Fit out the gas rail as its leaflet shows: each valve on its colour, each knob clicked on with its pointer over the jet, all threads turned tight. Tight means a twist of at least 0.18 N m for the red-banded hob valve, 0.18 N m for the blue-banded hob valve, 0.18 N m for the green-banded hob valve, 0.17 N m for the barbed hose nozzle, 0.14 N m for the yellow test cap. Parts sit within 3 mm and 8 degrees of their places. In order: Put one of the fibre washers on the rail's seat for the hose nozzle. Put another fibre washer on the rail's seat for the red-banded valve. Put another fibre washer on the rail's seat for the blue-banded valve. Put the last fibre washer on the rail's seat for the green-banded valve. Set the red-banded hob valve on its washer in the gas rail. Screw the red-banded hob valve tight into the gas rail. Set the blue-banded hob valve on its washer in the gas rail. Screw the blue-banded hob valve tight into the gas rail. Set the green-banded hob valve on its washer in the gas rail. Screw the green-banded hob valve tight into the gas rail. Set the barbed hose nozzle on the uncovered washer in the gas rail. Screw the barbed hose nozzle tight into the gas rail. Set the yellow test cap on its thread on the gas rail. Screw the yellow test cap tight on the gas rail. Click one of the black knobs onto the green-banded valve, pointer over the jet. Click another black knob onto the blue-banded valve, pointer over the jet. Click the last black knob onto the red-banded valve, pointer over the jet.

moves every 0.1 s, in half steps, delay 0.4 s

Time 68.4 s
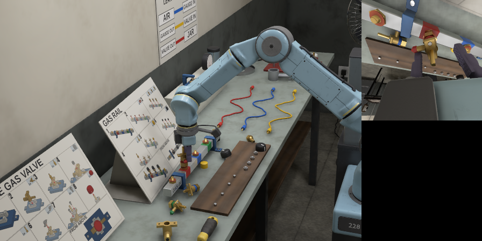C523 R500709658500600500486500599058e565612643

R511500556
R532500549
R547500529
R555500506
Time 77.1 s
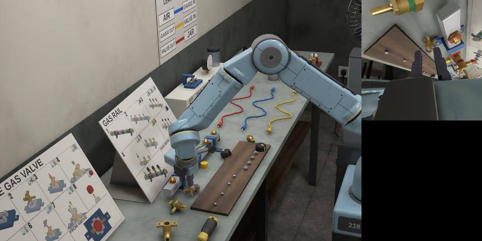C523 R499717631504596529425484565022e557612619

hold
R501512503500502500500
R500524506502504501500
R498530512
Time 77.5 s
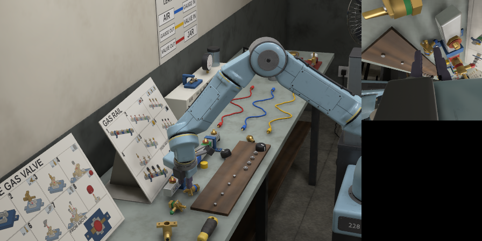C523 R499718632504595529425484564022e557613619

R495528515500502500500
R496522513
R497512508500500500478
hold
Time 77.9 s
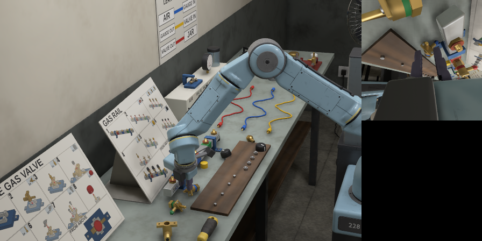C523 R499720632505595530426483565022e555614619

R499500502
hold
hold
hold
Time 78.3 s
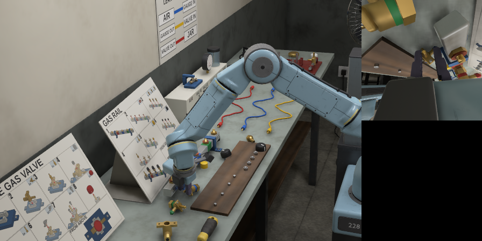C523 R499725635505595530427483566022e553618620

hold
Re499500491
Re496500473
Re496498461
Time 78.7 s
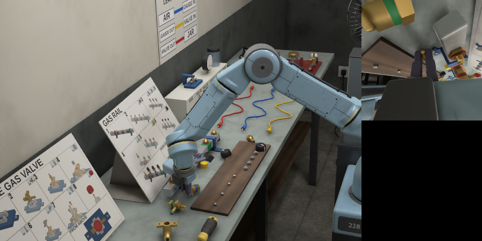C523 R498725635505595530427483566007e553618620

Re496500456
Re496502456
Re496504456
Re495504458
